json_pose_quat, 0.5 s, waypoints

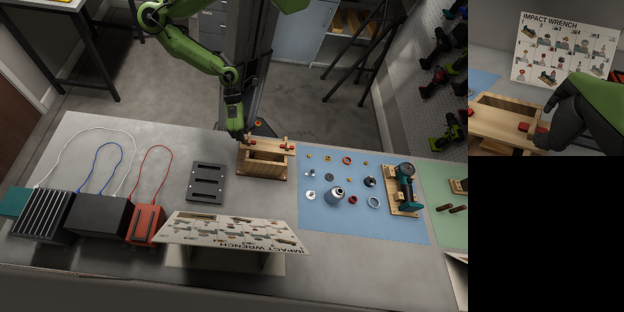R 355 -337 176, 29 29 -91, 72 -69 1, 22, tips 15 21 124, 15 73 126, 6 43 74, -10 40 66. Base. Camera 716 -687 940, -36 31 -88, 54 84 7
{"arm": {"position": [0.355, -0.337, 0.176], "rotation": [0.076, -0.899, -0.385, -0.194], "gripper": 0.022, "thumb": [0.015, 0.021, 0.124], "index": [0.015, 0.073, 0.126], "middle": [0.006, 0.043, 0.074], "ring": [-0.010, 0.040, 0.066]}, "base": [0.000, 0.000, 0.000]}

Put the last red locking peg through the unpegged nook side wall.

{"arm": {"position": [0.324, -0.311, 0.214], "rotation": [0.103, -0.917, -0.345, -0.172], "index": [0.016, 0.072, 0.125], "middle": [0.006, 0.043, 0.075], "ring": [-0.010, 0.040, 0.065]}}
